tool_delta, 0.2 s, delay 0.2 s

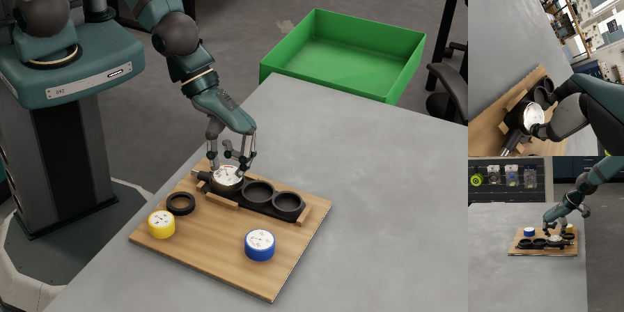R -7 662 793, -12 96 -27, 91 0 -40, 17, tips 15 24 125, 15 69 125, 6 44 74. Camera 726, 0 63 78, 100 0 0

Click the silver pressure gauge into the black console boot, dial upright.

R499499501506519524497t500503499i500497499m500500500
